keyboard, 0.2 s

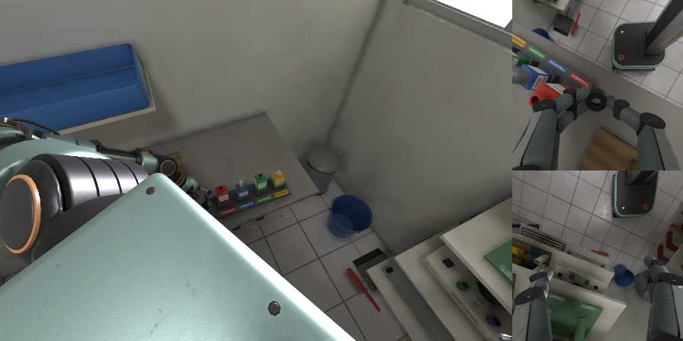R 517 507 -84, 0 100 0, -77 0 64, 126, tips 0 -75 146, 12 74 147, -12 74 147. L -198 742 357, 37 92 -11, -64 17 -75, 20, tips 0 19 145, 12 -18 146, -12 -18 146. Base. Head 40 55. Camera 875, 0 82 57, 100 0 0

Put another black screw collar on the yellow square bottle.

L> d44 r19 w21 i1 q2 l2 x15
